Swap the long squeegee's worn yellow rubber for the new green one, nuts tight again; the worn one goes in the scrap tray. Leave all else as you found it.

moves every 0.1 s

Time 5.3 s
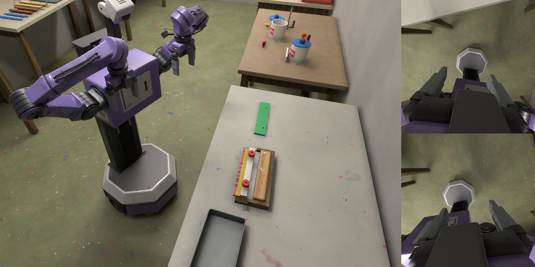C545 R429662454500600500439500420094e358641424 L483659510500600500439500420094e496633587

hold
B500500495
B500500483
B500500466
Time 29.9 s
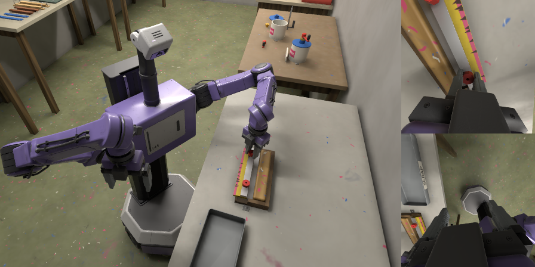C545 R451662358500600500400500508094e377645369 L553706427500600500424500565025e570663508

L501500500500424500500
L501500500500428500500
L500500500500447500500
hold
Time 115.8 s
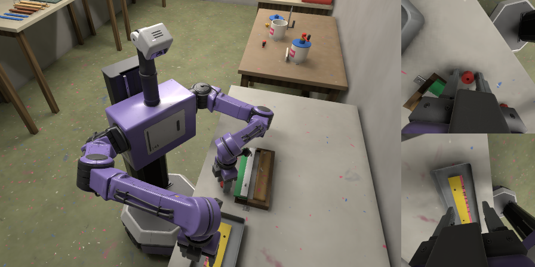C545 R500685318500600500405500532064e430648359 L524715396500600500466500594040e565688463

L500500500500500500460
hold
hold
hold
L500498500500499500500
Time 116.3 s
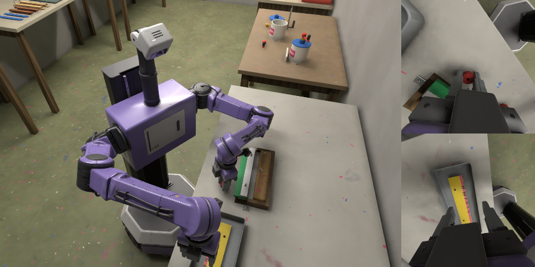C545 R500685318500600500405500532064e430648359 L524715396500600500466500594025e565688463

L500488500500491500500
L500476500500479500500
L501465499500464500500e498475498
L505460498500452500500e498468500
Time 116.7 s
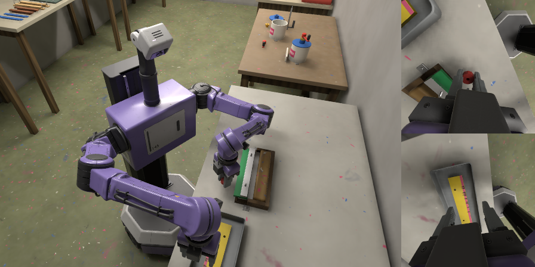C545 R500685318500600500405500532064e430648359 L524708396500600500444500583025e565685462

L516465495500444500500e499466504
L528474492500441500500
L538485490500440501500
L542494488500441501500
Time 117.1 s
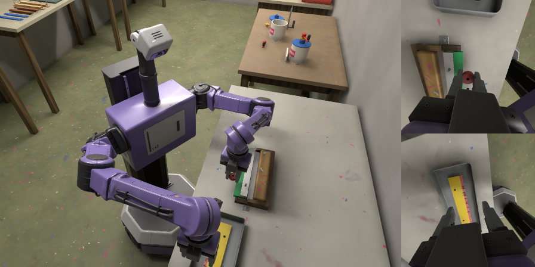C545 R500685318500600500405500532064e430649360 L531700394500600500408500540025e564677464

L539502489500445500500
L533507491500453499500
L521507495500468499500
hold
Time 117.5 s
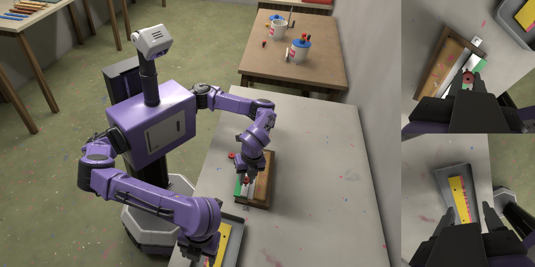C545 R500685318500600500405500532064e430649360 L543701391500600500401500484025e565679464

hold
L501500500500498500500
L500500500
hold
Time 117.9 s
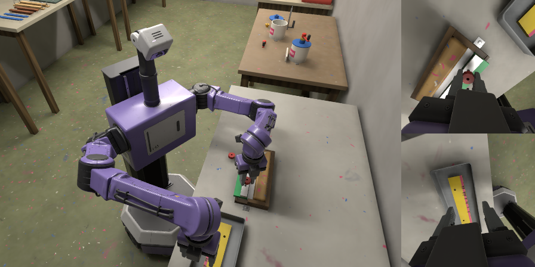C545 R500685318500600500405500532064e430649360 L543701391500600500402500480025e565680464

hold
L500503500
L500505500
L500508500
L500508500
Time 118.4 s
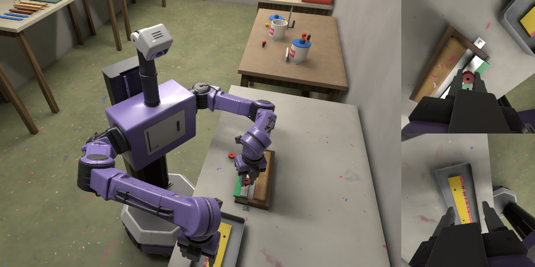C545 R500685318500600500405500532064e430649360 L543703391500600500402500481025e565681464

hold
hold
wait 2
L500503500
L500505500500504500500
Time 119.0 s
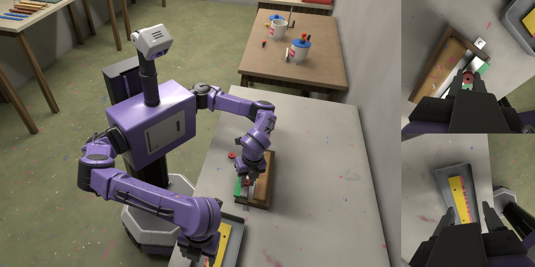C545 R500685318500600500405500532064e430649360 L543704391500600500402500481025e566682465

L500505500500523500500
L500503500500546500500
L500502500500564500500
L501502500500573500500
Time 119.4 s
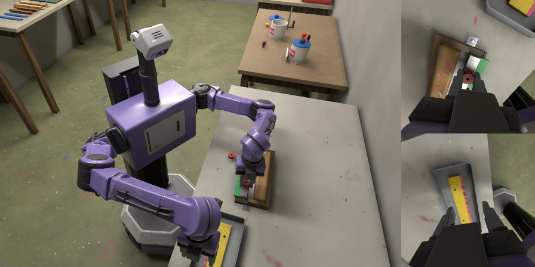C545 R500685318500600500405500532064e430649360 L543705390500600500402500518025e566680465

L501502500500575500500
L501502500500576500500
L501502500500576500500
L501502499500576500500
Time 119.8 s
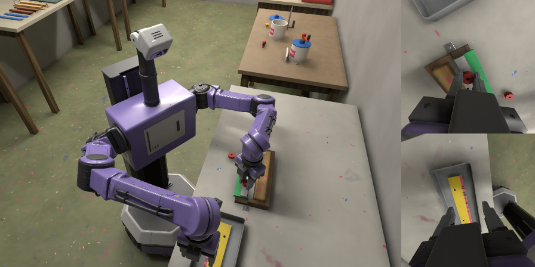C545 R500685318500600500405500532064e430649360 L543705390500600500447500585025e566675467

L501502499500576500500
L501502499500576500500
L501502499500576500500
L501502499500576500500e499490503
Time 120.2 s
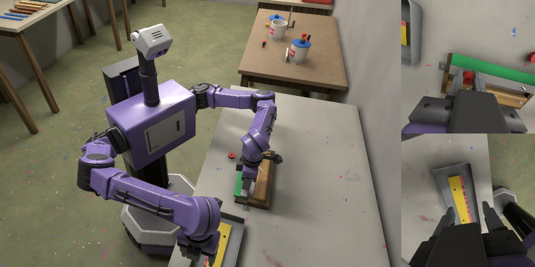C545 R500685318500600500405500532064e430649360 L543705390500600500528500596025e566670469

L501502499500576500500
L501502499500576500500
L500502499500576500500
L500502499500576500500
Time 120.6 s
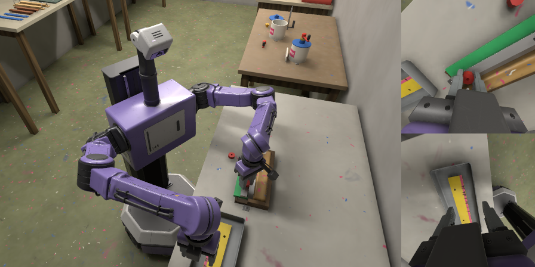C545 R500685318500600500405500532064e430649360 L543705391500600500590500544025e565667470

L500502499500576500500
L500502499500577500500
L500502499500577500500e498493501
L500502499500577500500
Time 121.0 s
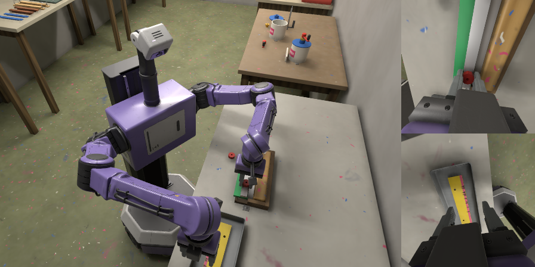C545 R500685318500600500405500532064e430649360 L543705391500600500593500462025e564663470

L500502499500576500500
L500502499500576500500
L499502499500576500500
L499502499500576500500
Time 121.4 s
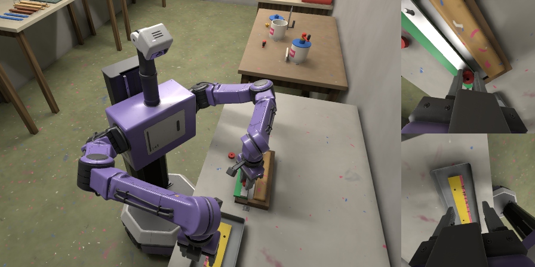C545 R500685318500600500405500532064e430649360 L543705390500600500534500406025e564661471

L499502499500576500500
L499502500500573500500
L499502500500553500500
L499502500500531500500
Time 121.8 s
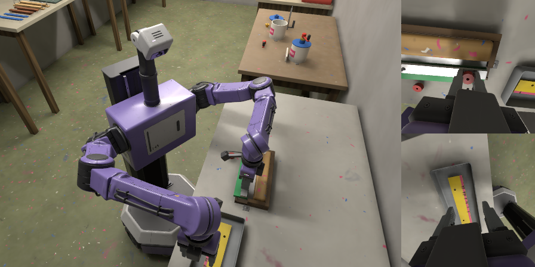C545 R500685318500600500405500532064e430649360 L543705390500600500458500409025e563658472

hold
hold
hold
hold
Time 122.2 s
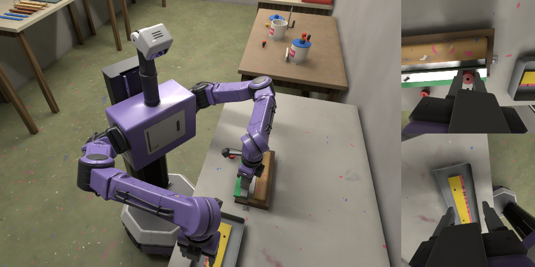C545 R500685318500600500405500532064e430649360 L543705390500600500449500414025e563658472

L499502500500500500511
hold
hold
hold
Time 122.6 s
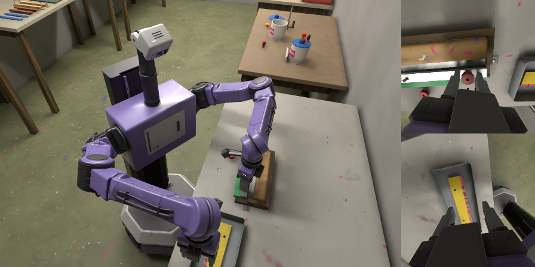C545 R500685318500600500405500532064e430649360 L543706390500600500448500414036e563658472

L500499500500487500500e502505499
L500499500500465500500
L501499500500443500500
L501500500500431500500
